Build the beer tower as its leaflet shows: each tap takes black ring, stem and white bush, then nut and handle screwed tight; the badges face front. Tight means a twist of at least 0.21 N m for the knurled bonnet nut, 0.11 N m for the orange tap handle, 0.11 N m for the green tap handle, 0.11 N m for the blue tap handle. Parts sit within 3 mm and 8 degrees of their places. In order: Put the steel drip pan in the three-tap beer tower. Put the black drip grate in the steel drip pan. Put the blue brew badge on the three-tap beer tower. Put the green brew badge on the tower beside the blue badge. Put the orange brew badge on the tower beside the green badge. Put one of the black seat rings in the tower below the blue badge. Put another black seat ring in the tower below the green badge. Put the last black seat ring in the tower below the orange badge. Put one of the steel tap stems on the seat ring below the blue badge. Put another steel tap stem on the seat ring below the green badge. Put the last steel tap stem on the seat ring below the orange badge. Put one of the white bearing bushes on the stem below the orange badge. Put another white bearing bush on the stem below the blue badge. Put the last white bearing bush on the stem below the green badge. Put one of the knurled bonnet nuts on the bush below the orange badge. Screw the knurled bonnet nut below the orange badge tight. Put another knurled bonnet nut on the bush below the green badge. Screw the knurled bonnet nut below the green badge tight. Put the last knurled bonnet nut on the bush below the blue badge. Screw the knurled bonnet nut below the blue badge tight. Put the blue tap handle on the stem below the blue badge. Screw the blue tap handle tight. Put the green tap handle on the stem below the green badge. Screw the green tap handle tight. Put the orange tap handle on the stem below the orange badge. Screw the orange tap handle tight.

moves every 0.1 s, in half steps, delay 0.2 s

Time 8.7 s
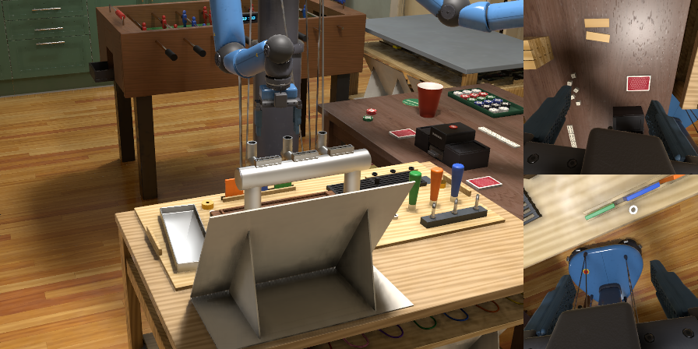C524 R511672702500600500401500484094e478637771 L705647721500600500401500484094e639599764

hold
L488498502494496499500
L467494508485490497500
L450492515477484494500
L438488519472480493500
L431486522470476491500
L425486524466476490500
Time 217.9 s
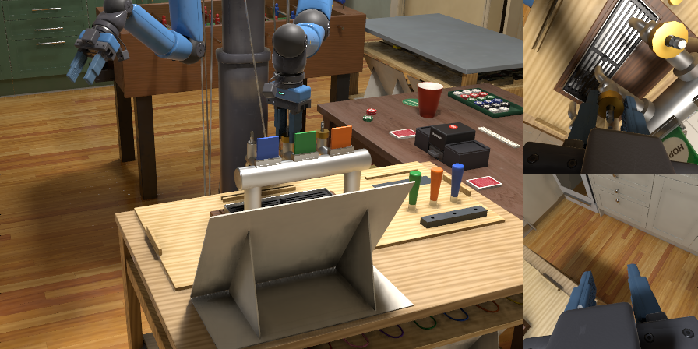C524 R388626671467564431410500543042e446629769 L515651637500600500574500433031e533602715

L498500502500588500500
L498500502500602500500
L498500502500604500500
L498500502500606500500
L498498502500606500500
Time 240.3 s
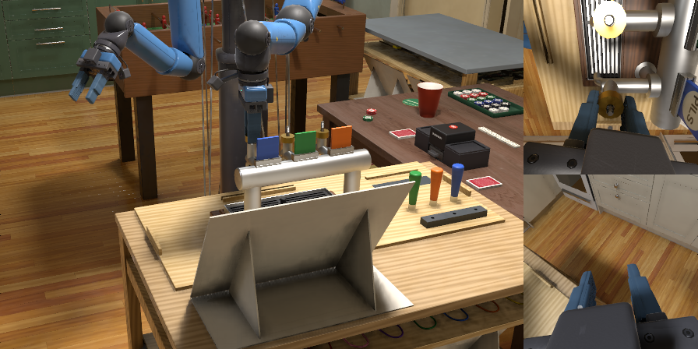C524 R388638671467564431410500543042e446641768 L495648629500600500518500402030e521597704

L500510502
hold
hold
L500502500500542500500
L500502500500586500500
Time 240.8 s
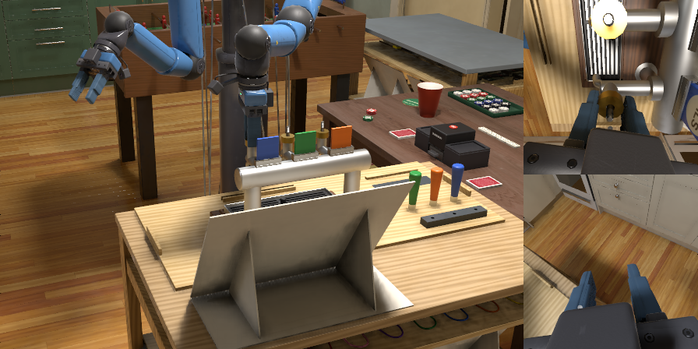C524 R387638671467564431410500543042e446641768 L495650629500600500518500402030e521597704

L500502500500602500500
L498502500502604500500
L498502500500604500500
L498502500500604500500
L498502500500604500500
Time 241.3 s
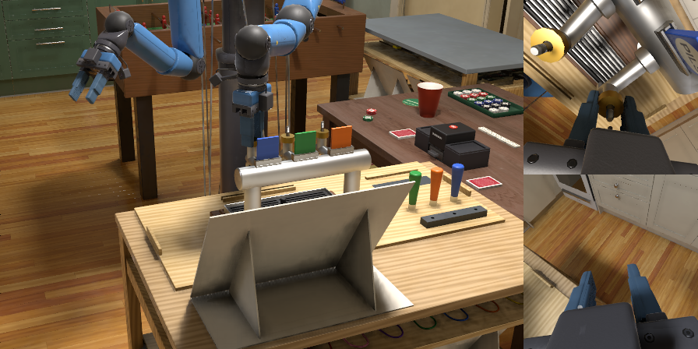C524 R388638671467564431410500543042e446641768 L495650629500600500434500425030e521597704

L498502500500602500500
L498502502500602500500
L498502502500604500500
L498502502500604498500
L498502502500602500500
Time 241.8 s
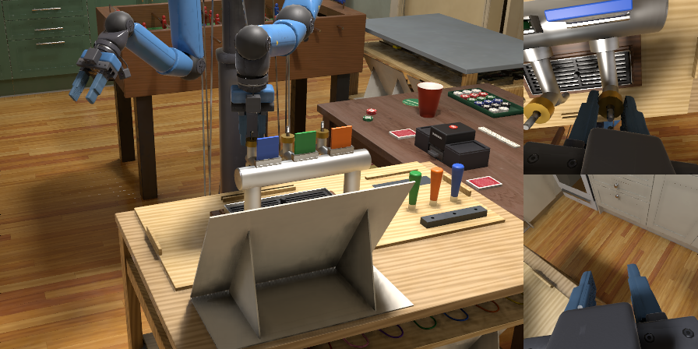C524 R388638671467564431410500543042e446641768 L495650629500600500401500513030e521597704

L498502502500602500500
L498502502500602498500
L498502502500604498500
L498502502500604500500
L499502504500602500500
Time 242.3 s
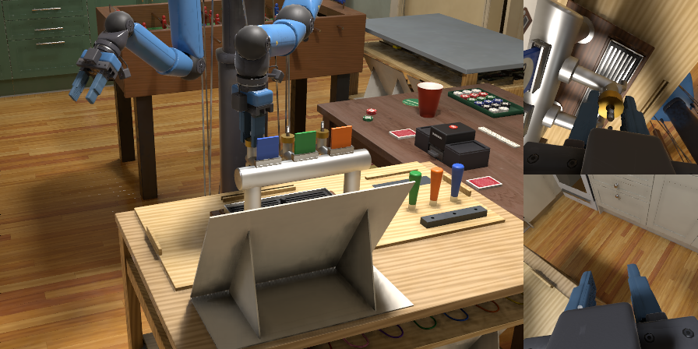C524 R388638671467564431410500543042e446641768 L494650629500600500465500594030e521597704

L499502504500602500500
L499502504500604500500
L499502504500604500500
L499502504500602500500
L499502504500602500500
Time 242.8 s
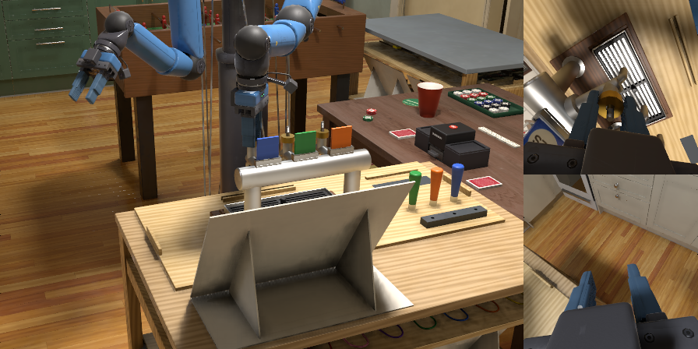C524 R388638671467564431410500543042e446641768 L494650629500600500550500587030e521597704

L501502504500602500500
L501502504500596500500
L501502504500560500500
hold
hold
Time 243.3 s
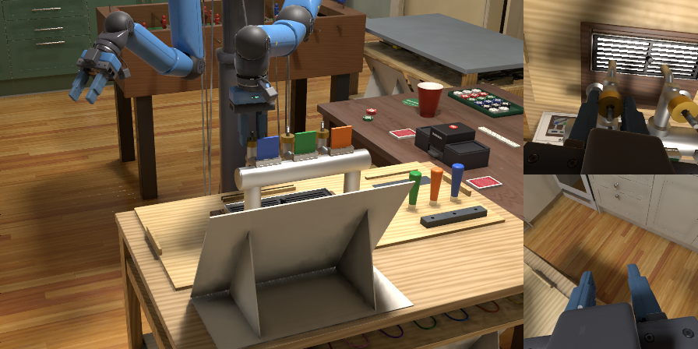C524 R387638671467564431410500543042e446641768 L495650629500600500598500521030e521597704

L499502504500500500500
L500498502
hold
hold
hold
L500498502500500500500
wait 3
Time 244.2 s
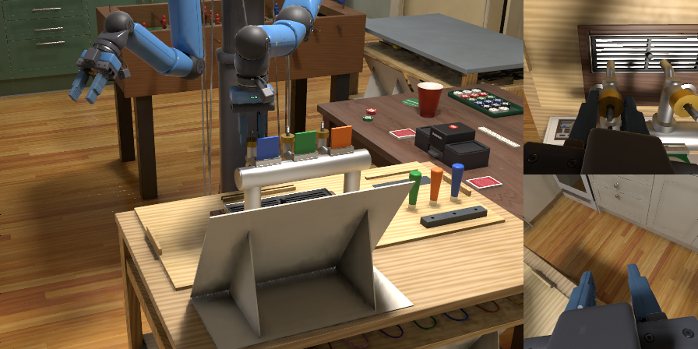C524 R388638671467564431410500543042e446641768 L495650629500600500598500519030e521597704

L500498502500500500510
hold
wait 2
L500498500500498500500
L500500500500470500500
L500502500500428500500
